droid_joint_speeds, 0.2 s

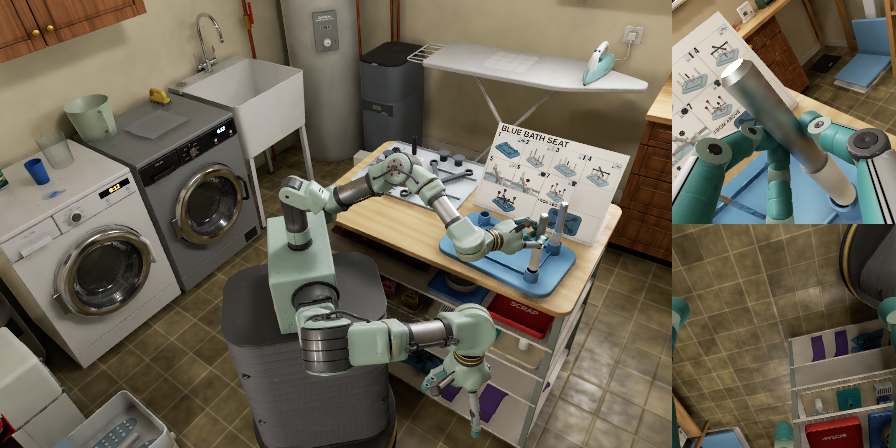R joints 3 134 -6 110 -75 89 74, 334 -457 963, 0 0 -100, 0 100 0, 142, tips 0 -82 147, 71 41 147, -71 41 147. L joints 126 -13 -125 78 -148 93 -4, 676 -60 1037, 93 27 -26, 28 -96 0, 14, tips 0 22 151, 5 -10 147, -8 -10 149. Torso joints 179. Base. Camera 68 -1017 1952, 5 78 -63, 99 -13 -9

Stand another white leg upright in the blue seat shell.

[0.00, 0.00, 0.00, 0.00, 0.00, 0.00, 0.00, 0.00, 0.000, 0.000, 0.000, 0.000, 0.000, 0.000, 0.000, 0.000, 0.000, 0.00, -0.04, -0.07, 0.03, -0.05, 0.03, 0.01, 1.00, 0.000, 0.000, 0.000, 0.000, 0.000, 0.000, 0.000, 0.000, 0.000, 0.000, 0.000, 0.000, 0.00]
